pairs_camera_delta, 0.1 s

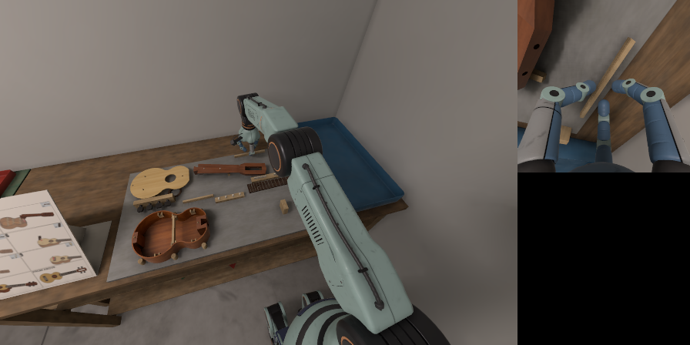R -44 -107 904, -3 57 82, -27 -80 54, 27, tips 0 -21 147, 19 11 147, -19 11 147. Base. Camera 667, 0 -64 -77

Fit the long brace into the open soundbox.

position x=-1 y=+6 z=+8 rotation rx=+0.1 ry=+0.0 rz=+0.0 index index_x=+0 index_y=+0 index_z=+0 middle middle_x=+0 middle_y=+0 middle_z=+0 | base forward=+0 left=+0 turn_left=+0.0
